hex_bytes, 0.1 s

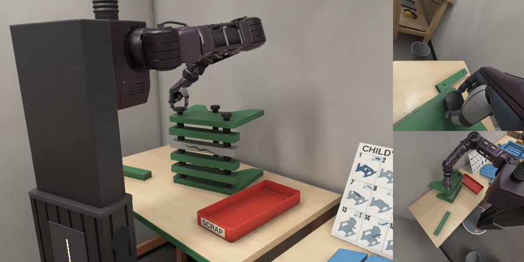R -74 242 1265, 7 100 -1, -98 7 21, 18, tips 12 18 105, 13 60 105, 6 38 52, -9 36 47, -18 35 42. Base. Camera 1290, -1 26 97, 100 4 0

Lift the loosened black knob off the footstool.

8058028028027DD689F69800800800800800800800800800800800800800800800800800800
